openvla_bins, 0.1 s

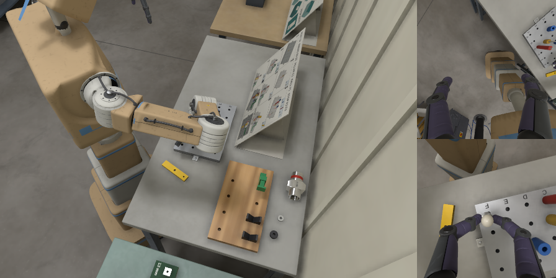R -113 3 1350, -31 38 87, 53 -69 49, 15, tips 0 -16 145, 0 16 145. L -278 -532 1311, 0 55 84, 55 70 -45, 126, tips 0 75 146, 0 -74 147. Base. Camera 1207, 0 -55 -84

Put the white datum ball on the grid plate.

128 129 131 128 128 128 2 128 128 128 128 128 128 128 128 128 128 128 128 255 128 128 128 128 128 128 128 128 128
